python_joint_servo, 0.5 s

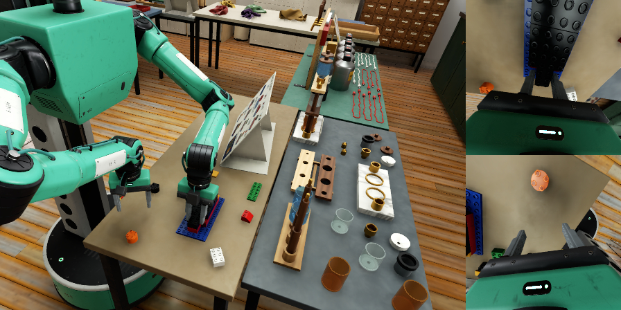R joints 89 40 -127 136 60 -66 -24, 336 -171 774, 0 -1 -100, -80 -60 0, 77. L joints 57 5 -78 86 -122 84 171, 527 -126 766, 2 -19 -98, 99 10 0, 34. Torso joints 603. Base. Camera 824 -684 1475, -27 76 -59, 92 38 8
right.servo_j([1.557, 0.704, -2.220, 2.369, 1.053, -1.146, -0.424])
right.gripper.move(0.077)
left.servo_j([0.997, 0.090, -1.353, 1.494, -2.131, 1.472, 2.983])
left.gripper.move(0.034)
torso.move(0.603)
base.move(0.000, 0.000, 0.000)

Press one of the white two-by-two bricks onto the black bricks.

left.servo_j([1.014, 0.105, -1.340, 1.531, -2.109, 1.502, 2.984])
left.gripper.move(0.045)
